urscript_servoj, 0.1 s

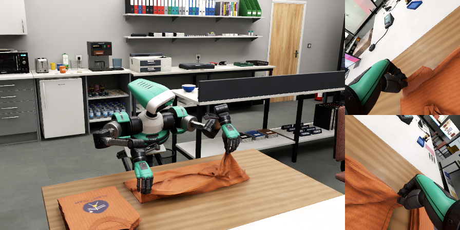R joints 120 39 -82 59 74 -66 22, 792 -280 81, 0 0 -100, 100 0 0, 1, tips 14 35 125, 22 50 125, 4 52 127, -12 48 121, -28 49 109. L joints 112 19 -40 60 40 -95 20, 763 180 193, -1 1 -100, -100 1 1, 0, tips 16 -39 125, 21 -51 126, 6 -48 126, -13 -47 122, -28 -49 109. Torso joints 50. Base. Camera 2089 -782 819, -87 42 -26, 43 90 1
servoj([2.0929, 0.6747, -1.4356, 1.0311, 1.2975, -1.1564, 0.3899]) # right
rq_move(252) # right
set_thumb([0.014, 0.035, 0.125]) # right
set_index([0.022, 0.050, 0.125]) # right
set_middle([0.004, 0.052, 0.127]) # right
set_ring([-0.012, 0.048, 0.121]) # right
set_little([-0.028, 0.049, 0.109]) # right
servoj([1.9506, 0.3238, -0.6895, 1.0455, 0.7042, -1.6651, 0.3560]) # left
rq_move(255) # left
set_thumb([0.016, -0.039, 0.125]) # left
set_index([0.021, -0.051, 0.126]) # left
set_middle([0.006, -0.048, 0.126]) # left
set_ring([-0.013, -0.047, 0.122]) # left
set_little([-0.028, -0.049, 0.109]) # left
set_torso([0.050])
set_base([0.000, 0.000, 0.0000])

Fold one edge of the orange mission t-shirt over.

servoj([2.0930, 0.6469, -1.4321, 0.9840, 1.2983, -1.1505, 0.3699]) # right
rq_move(255) # right
set_thumb([0.020, 0.076, 0.105]) # right
set_index([0.018, 0.028, 0.115]) # right
set_middle([0.005, 0.038, 0.119]) # right
servoj([1.9628, 0.3097, -0.6929, 1.0036, 0.6983, -1.6436, 0.3413]) # left
rq_move(254) # left
set_thumb([0.020, -0.078, 0.104]) # left
set_index([0.019, -0.030, 0.116]) # left
set_middle([0.005, -0.036, 0.120]) # left
set_little([-0.028, -0.050, 0.109]) # left
set_base([-0.006, 0.000, 0.0002])
